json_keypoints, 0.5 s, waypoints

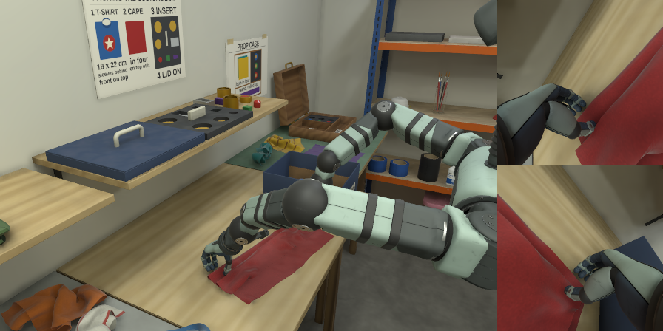R 579 -181 18, 2 0 -100, 97 -22 2, 27, tips 13 20 104, 17 59 105, 4 59 105, -11 60 102. L 652 138 18, 3 0 -100, -97 22 -3, 30, tips 13 -18 104, 18 -61 105, 4 -60 105, -11 -61 102. Base. Camera 161 860 693, 45 -81 -39, -88 -48 0
{"right": {"points": [577.1, -181.3, 138.2, 556.5, -176.1, 17.8, 602.3, -186.5, 18.7], "thumb": [12.6, 19.6, 104.2], "index": [17.4, 58.9, 105.1], "middle": [3.5, 59.3, 105.0], "ring": [-10.7, 60.1, 101.7]}, "left": {"points": [648.4, 138.1, 138.3, 627.4, 143.1, 17.6, 675.9, 132.0, 19.0], "thumb": [13.0, -18.2, 104.4], "index": [17.8, -60.8, 105.5], "middle": [3.6, -60.5, 105.1], "ring": [-10.6, -61.4, 102.4]}, "base": [0.0, 0.0, 0.000]}

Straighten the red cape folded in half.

{"right": {"points": [574.8, -180.2, 144.2, 552.9, -175.2, 24.0, 598.3, -185.6, 24.4], "thumb": [12.7, 20.1, 104.3], "index": [17.4, 59.0, 105.1], "middle": [3.5, 59.6, 105.0], "ring": [-10.7, 60.2, 101.8]}, "left": {"points": [649.7, 138.3, 138.4, 626.9, 143.2, 18.0, 676.4, 131.9, 18.8], "thumb": [12.8, -17.2, 104.3], "index": [17.8, -61.0, 105.5], "middle": [3.6, -61.3, 105.1], "ring": [-10.7, -61.5, 102.4]}, "base": [-0.1, 0.1, 0.000]}
